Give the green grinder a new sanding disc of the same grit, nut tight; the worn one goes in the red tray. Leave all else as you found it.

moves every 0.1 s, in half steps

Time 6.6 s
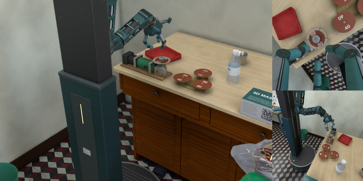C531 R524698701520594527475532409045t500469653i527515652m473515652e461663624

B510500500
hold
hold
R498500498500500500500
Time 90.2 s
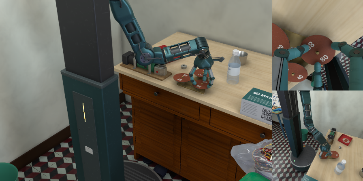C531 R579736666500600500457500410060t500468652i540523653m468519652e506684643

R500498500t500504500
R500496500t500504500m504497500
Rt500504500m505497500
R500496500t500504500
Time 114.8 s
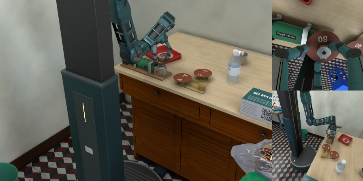C531 R525720708500600500559500419057t500466652i537521654m471517652e490687652

R461500463i496498499
R454500486i493496499
R463502519i492496499
R478502544i492495498
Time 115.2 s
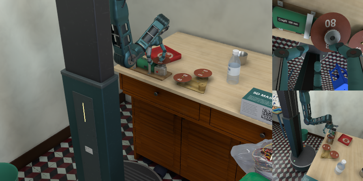C531 R518721702500600499558499418054t500466652i533519653m471517652e484688646

R505500562i494497499
R530502568
R549504548i506504502
R549504519i511506504
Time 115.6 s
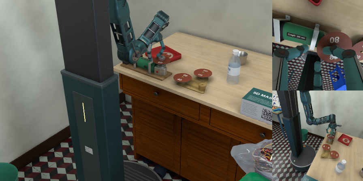C531 R520720714500600500559500419044t500466652i520512649m471517652e490687654

R537502481i512507504
R520500455i511506503
R497500440
R478500444
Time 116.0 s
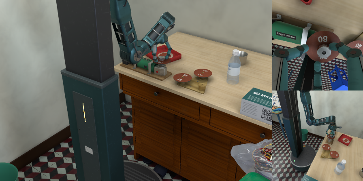C531 R525721707500600500559500419057t500466652i537521654m471517652e490687651

R461502463i496498499
R455502488i494496499
R463500519i492496498
R478500544i492495498
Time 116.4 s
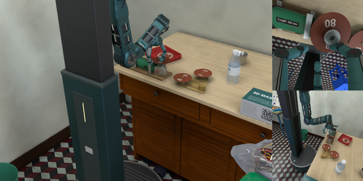C531 R518721703500600499558499418054t500466652i533519653m471517652e484688646

R505500562i494497499
R530502568
R547504549i507504503
R551506519i512507504
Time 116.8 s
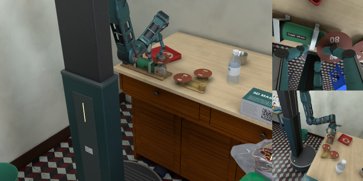C531 R520720714500600500558500419044t500466652i520512649m471517652e490687653

R539504482i512507504
R523500460i510506502
R506498464
hold
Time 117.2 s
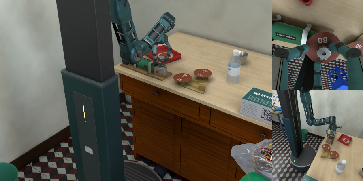C531 R526721710500600500559500419055t500466652i535520654m471517652e491687653

Ri498499500
Ri496498499
R501500496i494497499
R491500476i493496499
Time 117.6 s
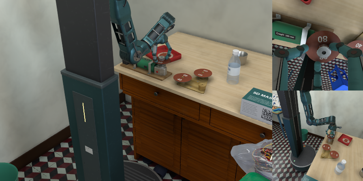C531 R526721709500600500558500419056t500466652i535520653m471517652e491687652

R476500458i493496499
R459500464i492495498
R452500485i490494498
R459500520i490494498
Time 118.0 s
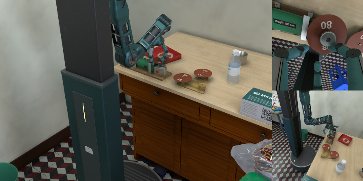C531 R521721702500600500558500419054t500466652i533519653m471517652e485688647

R478502544
R508502559i500500501
R532502558i505503501
R546502541i510506503
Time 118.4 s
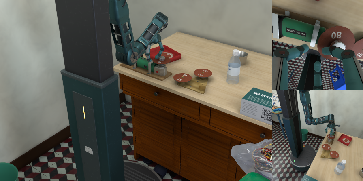C531 R518721711500600500558500419043t500466652i518510649m471517652e488687652

R548504517i514508504
R537504481i515509504
R522502456i513507503
R499500440i507504501
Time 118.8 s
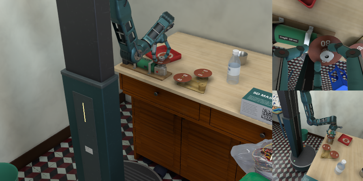C531 R525721712500600500559500419054t500466652i533519653m471517652e491687653

R478498444i501501500
R461500463i497498499
R455500488i494497499
R463502519i493496499
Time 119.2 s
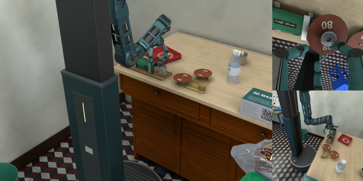C531 R519721702500600500558500419058t500466652i537522654m471517652e485688646

R480500545i492495499
R507500563i494497499
R532502568
R547504549
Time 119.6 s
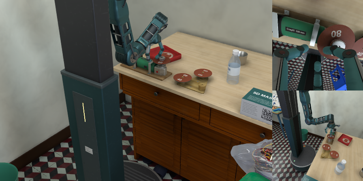C531 R518721711500600500558500419044t500466652i520512649m471517652e488688651

R551504519i511506504
R539502482i512507504
R522500456i510506503
R496498442i506503501
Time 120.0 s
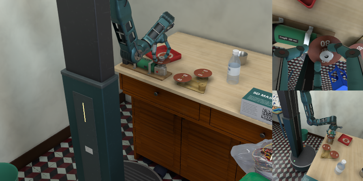C531 R525721712500600500559500419053t500466652i532518653m471517652e491687653

R478500444
R461500463i496498499
R455500488i493496499
R463500519i492495499
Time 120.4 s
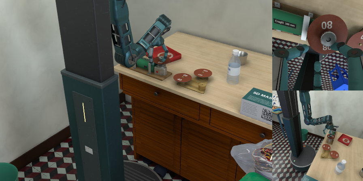C531 R519721702500600500558500419057t500466652i537521654m471517652e485688646

R480500545i492495499
R507500563i495497499
R531502566
R547504545i506504502
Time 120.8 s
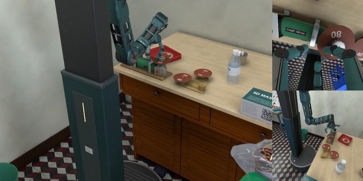C531 R518721711500600500558500419044t500466652i520512649m471517652e488687651

R550504517i510506503
R537502481i512507504
R523500460i511506503
R508500463i507504501
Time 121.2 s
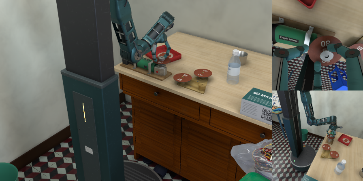C531 R526721711500600500559500419055t500466652i534519654m471517652e491687653

Ri501501500
Ri498499499
Ri496497499
Ri494497499
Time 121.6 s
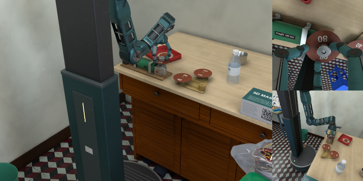C531 R526721709500600500558500419056t500466652i536521654m471517652e491687652

Ri493496499
R493498484i493496499
R484500460i492496498
R462500451i491495498
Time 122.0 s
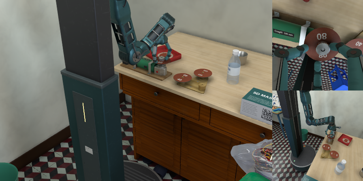C531 R525721706500600500558500419056t500466652i535520654m471517652e489688650

R434500465i490494497
R438498501i491495498
R473500537i499500500
R511500562i503502501
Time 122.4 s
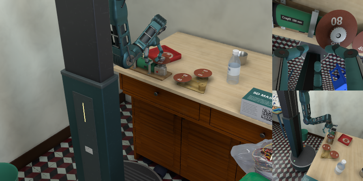C531 R515721704501600500558500419048t500466652i526515651m471517652e483689646

R530502570
R545502557i506504502
R565502533i510506503
R556500496i508505502
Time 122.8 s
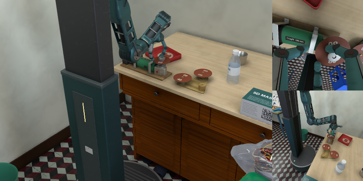C531 R523721715500600499558500419051t500466652i528516652m471517652e492686655

R521498462i502501500
R489500438
R478500432i498499500
R461500442
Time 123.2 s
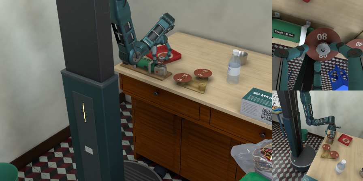C531 R525721705500600500558500419057t500466652i536521653m471517652e489688650

R436500465i492495499
R440500501i493496499
R473502537i498499499
R511500562
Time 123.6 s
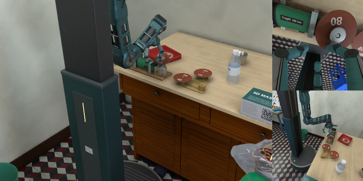C531 R515721704500600500558500419050t500466652i528516652m471517652e483689646

R528500570i502501500
R544502559
R564504535i509505503
R558502498i508505502
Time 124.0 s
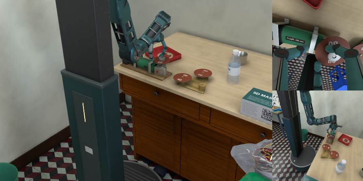C531 R523721715500600500558500419051t500466652i528516652m471517652e491686655

R523498462i502501501
R504498454502492500500
R516500473500476500500i498499500
R528502494500474500500
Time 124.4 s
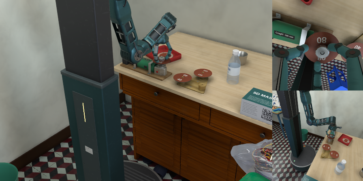C531 R527721709500600500564500423053t500466652i532518653m471517652e493686654

R520502504500484500500
hold
R500500500
R498498498
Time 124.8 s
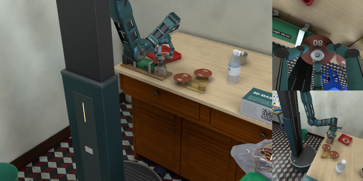C531 R530722709500600500569501428052t500466652i530517653m471517652e495686655

Rt500505500i495497500m504498500
hold
Rt500505500i495497500
Rt500505500i495497499m504498500
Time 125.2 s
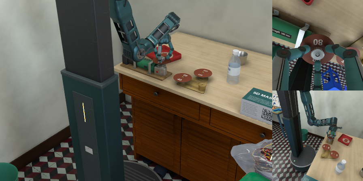C531 R530721709500600500569500428044t500470652i526515653m473515652e495686655

Rt500505500i495497500
Rt500505500i495497500m504498500
Rt500505500i496498500m504498500
Rt500501500i499500500
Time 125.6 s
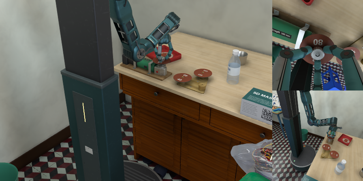C531 R530721709500600500569501428033t500475653i521512653m478513652e495686655

Rm504498501
Rt500508497i490494496m508495497
Rt500523489i472484483m525485485
Rt500531483i464479474m534481475
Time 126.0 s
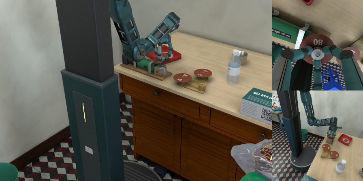C531 R530721709500600500569501428028t500477652i519511652m480511652e495686655

R500500500500514500500
R500500500498540500500t500528484m531482477
R500500500500562500500
R500500500500570500500i467480476
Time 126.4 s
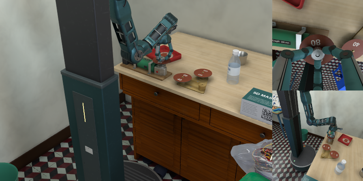C531 R530722709500600500544500410027t500478652i519511652m481511651e492687653

R500500500500570498500t500527485
R500500500500568500500t500531482i463478471m535480473
R500500500500568500500t500530482
R500500500500570500500t500527485i467480476m531482478
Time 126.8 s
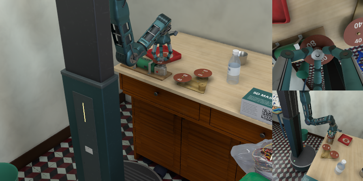C531 R530722709500600500498500400027t500478652i519511652m481511651e487688649

R500498500500570500500
R500500500500570500500t500531482i463478471m535480473
R500500500500556500500t500534478i460476465m539478467
R498500500500530500500t500536475i457475460m543475461
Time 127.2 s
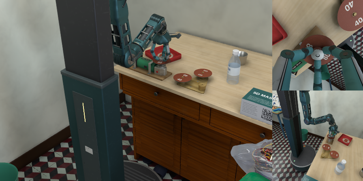C531 R530722709500600500457500409027t500479651i519511652m481511651e483689647

Rt500533479i460476466m539478468
Rt500536476i457475460m541476463
hold
R500498500t500520490i474485484m524486485
Rt500499500i500500501m501500500
R500496500i501500500m499500500
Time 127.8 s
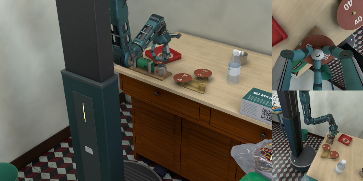C531 R530722709500600500457500410027t500478652i519511652m481511651e483689646

R500492500t500499500i501501500m499501500
R500484500t500499499i501500499m499500499
R500474500t500498499i501501499m499501499
R500460500500500498500t500491500i508505499m493504500
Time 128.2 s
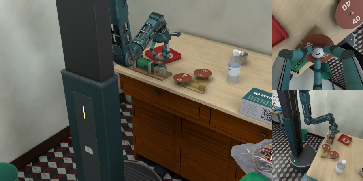C531 R530719709500600500456500410032t500475651i521512652m479512651e484688647

R502446500502498498500t500486501i513507500m487507501
R502442502505492495500t500482501i516509500m484509501
R505452507510488492500t500481501i517510501m483510501
R506464510515482487500t500481500i517510500m482510500
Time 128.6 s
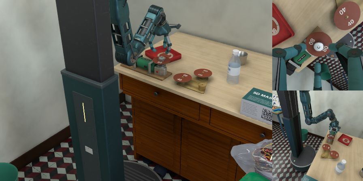C531 R531708710504600504460505408068t500457652i537521652m464521652e486688650

R508468510518478483500t500481500i517510500m482510500
R510468510519476480500t500482500i517510500m483510500
R510468512519476478500t500482500i517510500m483510500
R510472512519478478500t500481500i516509500m483510500
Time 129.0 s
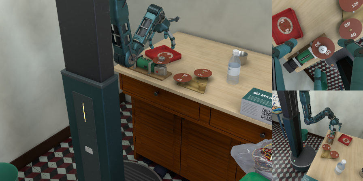C531 R533701713515597519478522405115t500434653i557533653m443533653e484689647

R510476510516480481500t500482500i516509500m484509500
R507482508512484484500
R505486505508488490500t500493500
R501492504506494493500t500499500
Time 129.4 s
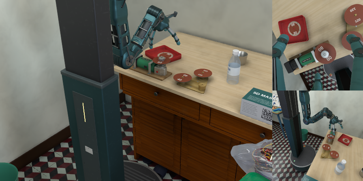C531 R534697715523593530492532406148t500416653i573542653m427542653e482689644

hold
R500500500
hold
hold
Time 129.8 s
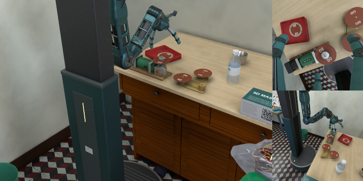C531 R535697715524592531493534406148t500416653i573542653m427542653e481689644

hold
hold
hold
hold
